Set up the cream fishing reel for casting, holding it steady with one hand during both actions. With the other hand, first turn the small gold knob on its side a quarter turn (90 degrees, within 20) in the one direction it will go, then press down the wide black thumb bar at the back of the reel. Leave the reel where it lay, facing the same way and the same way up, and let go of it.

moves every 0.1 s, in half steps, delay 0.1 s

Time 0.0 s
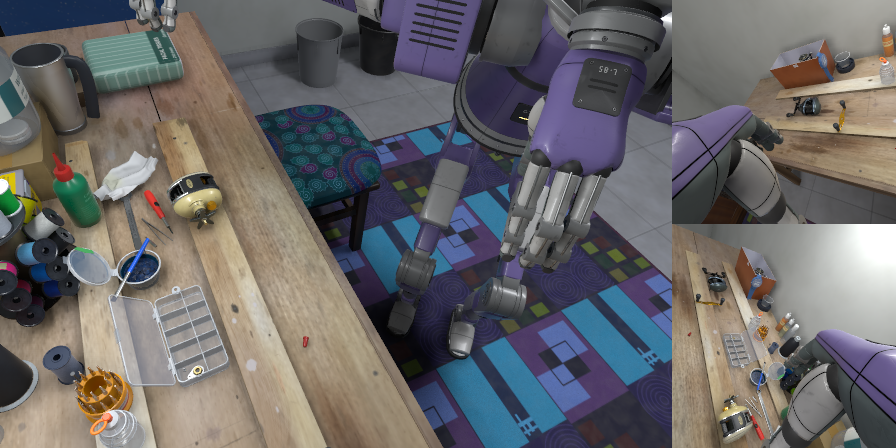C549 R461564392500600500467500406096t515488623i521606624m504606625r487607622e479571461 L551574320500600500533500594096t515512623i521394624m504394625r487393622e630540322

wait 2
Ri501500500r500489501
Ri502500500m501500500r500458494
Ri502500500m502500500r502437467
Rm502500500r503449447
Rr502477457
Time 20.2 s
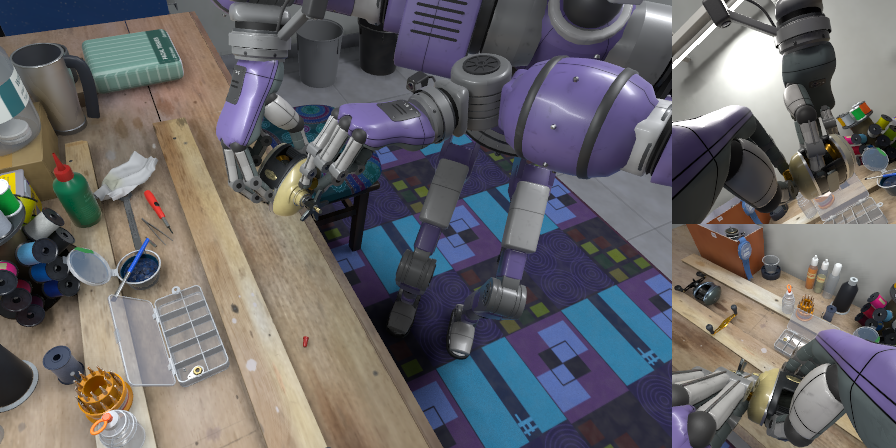C549 R494594348550586492430535437037t518527622i523575625m504582626r490543556e470569438 L502591342439571465562570534001t516464623i516440626m507455563r490457556e606560322

Rt502526492 L502502504482504519500i503520492
L502502504488504512500t501481493i502523490
L502500504494502505500t501477491i503526488
Lt502474489i505529486
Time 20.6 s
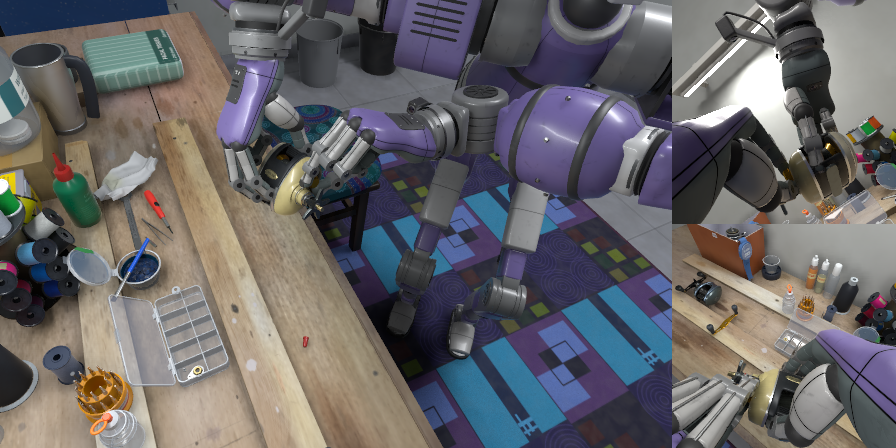C549 R494594348550586492431535437037t517526622i523574625m504582626r490543556e471569438 L502591342431559459554580525001t516464623i516441625m507455563r490456555e606564321

L501498502498500501500t502471486i506532483
Lt503468484i507535480
Lt504467483i508536479
Lt502474489i505529486
Lt501491497i502510497
Lt500501500i500499500
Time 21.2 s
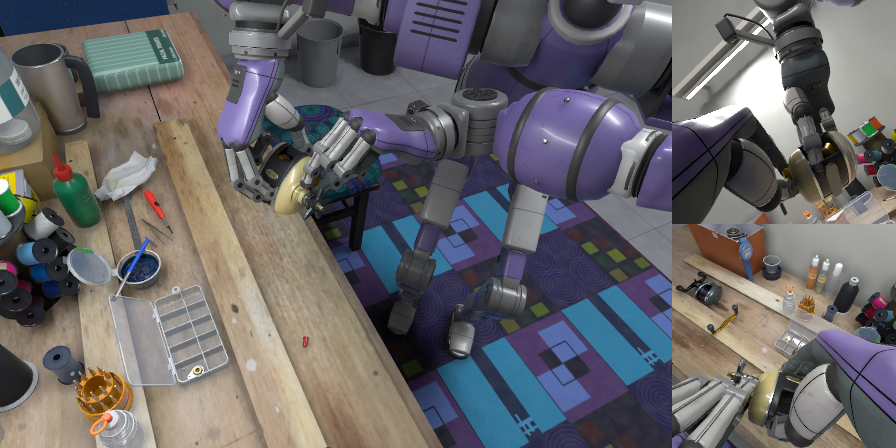C549 R494594348550586492431535437037t517526622i523574625m504582626r490543556e471569438 L502591342431559458554581524000t516463623i516442625m507455562r490456555e606565321

Lt500501500i500499500
Rt504525492 Lt500502500i500499500
Lt500502499i500499499
Lt500505500i499495499m500500502r500501502
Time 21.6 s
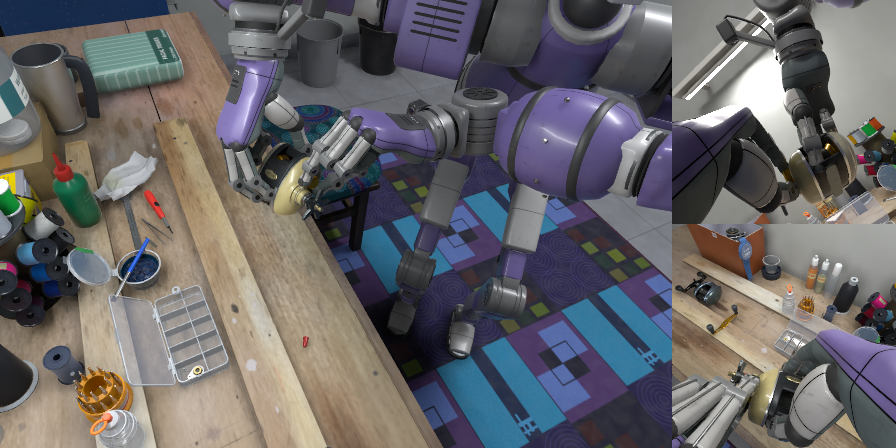C549 R494594348550586492431535437037t517526622i523574625m504582626r490543556e471569438 L502591342430559458554581524004t516466624i516439626m507455563r490456555e606565321

Lt500507500i499494499r500502506
Lm499501507r500503506
Lt500504501m500503506r500502507
L500500500502500499500t500501501i500500501m500501507r500501505
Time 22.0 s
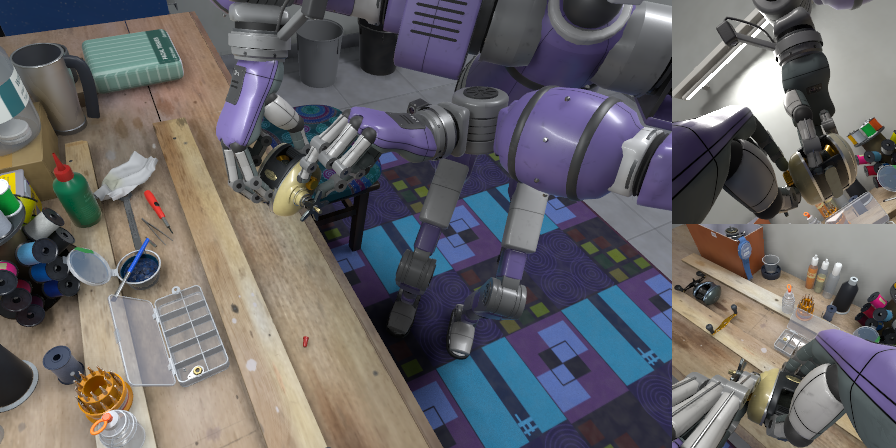C549 R494595348550586492430535437037t518526622i523574625m504582626r490543556e470569438 L502591342430559458554581524013t516472624i515433625m507455565r490459560e606564321

L500498500506498495500m500500505
L500498500510498489500i500501500r500500502e498480505
L497496499518498481500
L497494497524496476500m500500501
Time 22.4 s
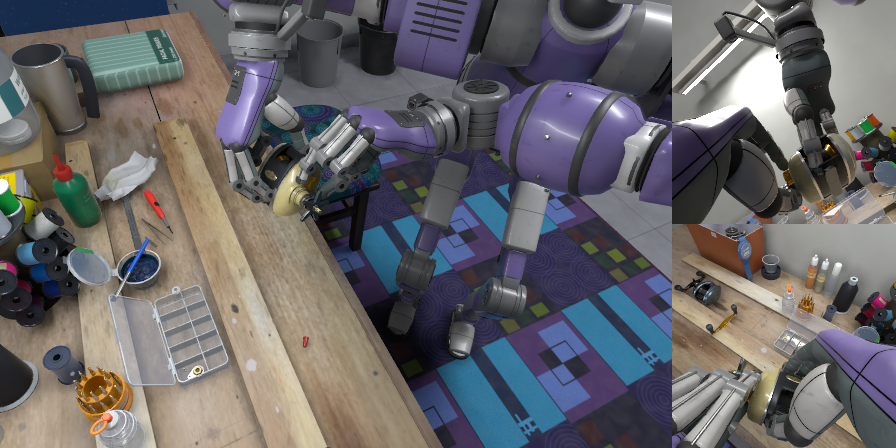C549 R494594348550586492430535437037t518526622i523574625m504582626r490543556e471569438 L502591342433563460557577528014t515473625i515433626m507457573r490460565e606563322

L497496497525494473500
L497496497523496474500e498466510
L497496497521498479500
L499496498515498484500
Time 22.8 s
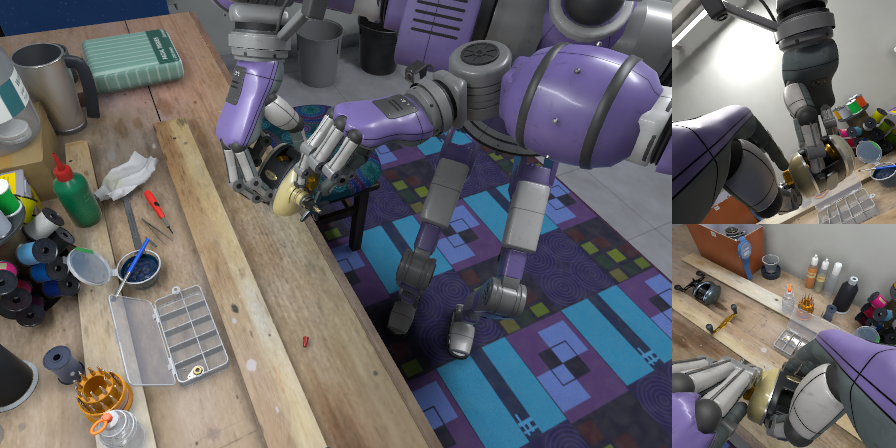C549 R494595348550586492430535437037t518526622i523574625m504582626r490543556e471569438 L502591342448580471568560542014t515473625i515433625m507457574r490460566e606556323

L500496500507498492500
hold
L500500500
L500500500500500500500
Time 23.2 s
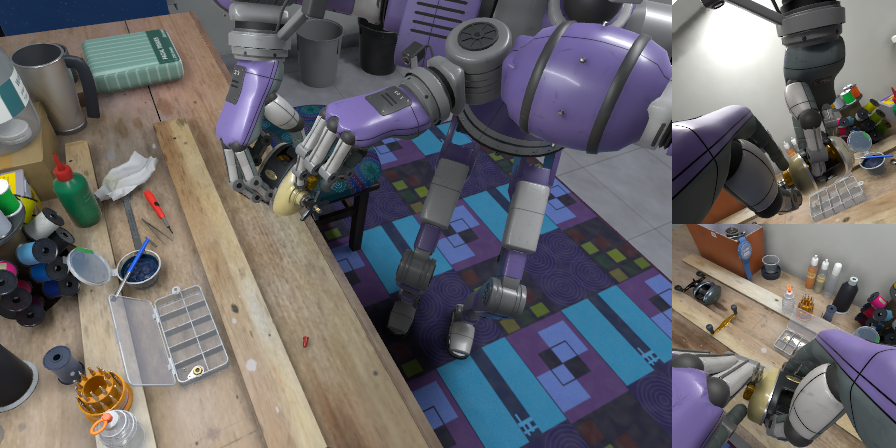C549 R494595348550586492430535437037t518526622i523574625m504582626r490543556e471569438 L502590342454586477572552547014t515473625i515433625m507457574r490460566e606554324

Rt501524493i499487498
L499500498500504500500
L500498496500510500500t500496500i500502500
Lt500494500i500504500
Li500504500
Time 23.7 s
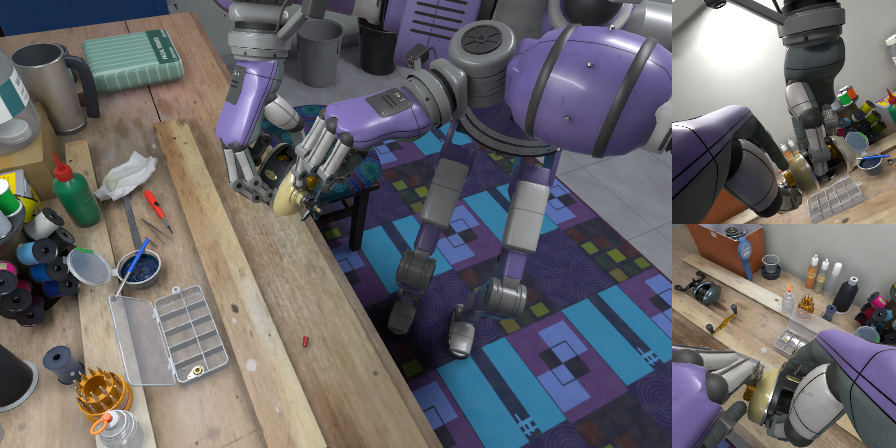C549 R494595348550586492430535437037t518526622i524575625m504582626r490543556e471569438 L502590342453586479574551544011t516472625i515434625m507457574r490460566e607554323

Lt499495500i500505500
Lt499495500i500505500
Lt500499500i501505500
Li501505500
